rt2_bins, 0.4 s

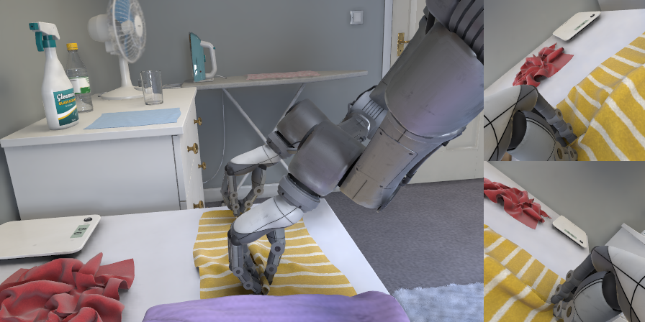R 656 -137 225, 21 1 -98, 98 -2 21, 0, tips 18 45 133, 26 56 136, 9 57 136, -11 52 132. L 639 105 210, 0 0 -100, -100 4 0, 2, tips 16 -38 135, 26 -57 136, 7 -55 136, -11 -55 132. Base. Camera 677 683 581, -4 -96 -29, -100 6 -6

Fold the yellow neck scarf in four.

0 126 128 133 128 134 127 255 128 128 128 128 128 128 128 128 128 128 128 128 128 128 136 128 128 128 255 131 101 115 124 142 121 127 136 124 128 129 128 128 128 128
